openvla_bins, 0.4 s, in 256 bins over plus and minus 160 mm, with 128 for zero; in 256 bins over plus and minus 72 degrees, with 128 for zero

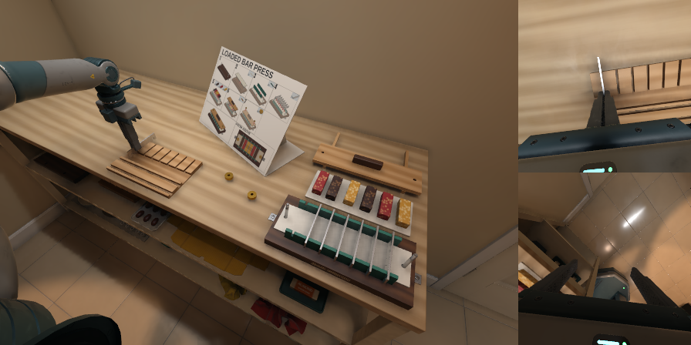R 578 205 408, 0 70 72, 22 70 -68, 128. L -435 -94 829, 0 70 71, 89 32 -32, 3. Base. Camera 561, 0 -70 -72

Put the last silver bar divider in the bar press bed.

128 128 128 128 128 128 255 177 132 87 128 128 128 0 128 128 128
